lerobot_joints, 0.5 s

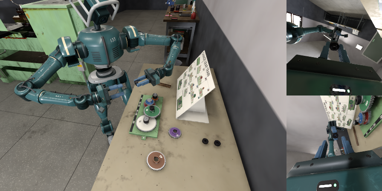R joints 65 52 -81 109 -10 34 -9, 420 -14 199, 0 100 0, 0 0 -100, 46. L joints 81 66 -97 112 -5 42 -96, 403 94 199, -1 -99 -12, 100 0 -9, 28. Torso joints 393. Base. Camera 1025 -161 687, -68 32 -66, 44 90 -3
{"right_j1.pos": 65.0, "right_j2.pos": 51.7, "right_j3.pos": -80.9, "right_j4.pos": 108.7, "right_j5.pos": -10.4, "right_j6.pos": 33.6, "right_j7.pos": -9.1, "right_grip.pos": 42, "left_j1.pos": 81.2, "left_j2.pos": 65.7, "left_j3.pos": -97.4, "left_j4.pos": 112.2, "left_j5.pos": -5.5, "left_j6.pos": 42.4, "left_j7.pos": -96.2, "left_grip.pos": 26, "t1.pos": 393.0, "forward.pos": 0.0, "left.pos": 0.0, "turn_left.pos": 0.0}

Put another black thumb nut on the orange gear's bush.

{"right_j1.pos": 64.9, "right_j2.pos": 51.7, "right_j3.pos": -80.9, "right_j4.pos": 108.6, "right_j5.pos": -10.4, "right_j6.pos": 33.7, "right_j7.pos": -9.2, "right_grip.pos": 42, "left_j1.pos": 72.6, "left_j2.pos": 56.5, "left_j3.pos": -90.4, "left_j4.pos": 108.6, "left_j5.pos": 0.4, "left_j6.pos": 37.9, "left_j7.pos": -108.1, "left_grip.pos": 0, "t1.pos": 393.0, "forward.pos": 0.0, "left.pos": 0.1, "turn_left.pos": 0.0}
